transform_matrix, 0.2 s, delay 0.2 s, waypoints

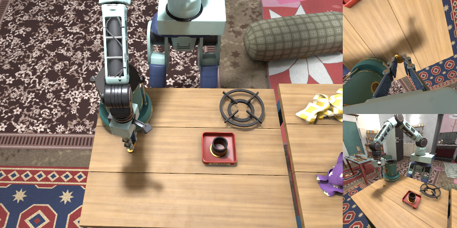R 568 -173 154, 0 -1 -100, 97 -22 1, 20. Base. Camera 1042 11 1134, -51 -4 -86, -4 100 -3
matrix: 0.223 0.975 0.005 0.568 0.975 -0.223 -0.010 -0.173 -0.008 0.007 -1.000 0.154; gripper: 0.020
base: 0.000 0.000 0.000

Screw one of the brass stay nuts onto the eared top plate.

matrix: 0.020 1.000 -0.005 0.544 1.000 -0.020 -0.007 -0.189 -0.007 -0.005 -1.000 0.198; gripper: 0.000
base: 0.000 0.000 0.001
